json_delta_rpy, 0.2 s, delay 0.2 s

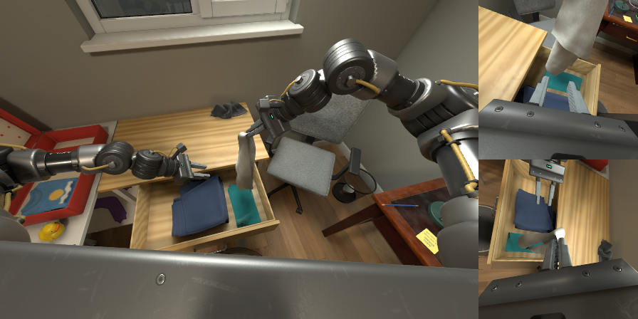R 503 -16 514, 12 62 -78, 73 48 49, 4. L 447 159 342, 31 -69 -66, -91 -41 0, 37. Base. Head 3 54. Camera 123 4 889, 58 3 -81, 5 -100 0

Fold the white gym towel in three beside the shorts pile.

{"right": {"position": {"x": -0.3, "y": 0.5, "z": 0.1}, "rotation": {"roll": -1.3, "pitch": -2.9, "yaw": 6.4}, "grip": 0.01}, "left": {"position": {"x": 4.1, "y": -3.0, "z": 0.7}, "rotation": {"roll": -0.1, "pitch": 0.0, "yaw": -3.6}}}
